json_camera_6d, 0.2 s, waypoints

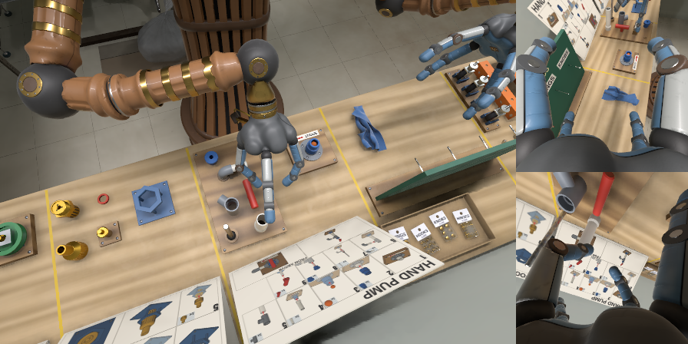R 35 22 671, 13 81 57, 99 -7 -12, 49, tips 0 -35 179, 142 0 161, 0 34 179, -146 0 158. L 468 -208 654, -64 67 37, -76 -51 -41, 195, tips 0 110 179, 110 0 179, 0 -110 179, -110 0 179. Camera 816, 3 -32 -95
{"right": {"position": [0.035, 0.022, 0.671], "rotation": [0.058, -0.581, 0.812, 0.990, -0.071, -0.121], "gripper": 0.049, "thumb": [0.000, -0.035, 0.179], "index": [0.142, 0.000, 0.161], "middle": [0.000, 0.034, 0.179], "ring": [-0.146, 0.000, 0.158]}, "left": {"position": [0.468, -0.208, 0.654], "rotation": [0.083, 0.544, -0.835, -0.760, -0.507, -0.407], "gripper": 0.195, "thumb": [0.000, 0.110, 0.179], "index": [0.110, 0.000, 0.179], "middle": [0.000, -0.110, 0.179], "ring": [-0.110, 0.000, 0.179]}}

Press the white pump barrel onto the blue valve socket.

{"right": {"position": [0.024, 0.038, 0.666], "rotation": [0.035, -0.535, 0.844, 0.997, -0.043, -0.069], "gripper": 0.050, "thumb": [0.000, -0.034, 0.179], "index": [0.148, 0.000, 0.157], "middle": [0.000, 0.035, 0.179], "ring": [-0.146, -0.001, 0.158]}, "left": {"position": [0.468, -0.208, 0.654], "rotation": [0.083, 0.545, -0.835, -0.760, -0.507, -0.407], "gripper": 0.195, "thumb": [0.000, 0.110, 0.179], "index": [0.110, 0.000, 0.179], "middle": [0.000, -0.110, 0.179], "ring": [-0.110, 0.000, 0.179]}}
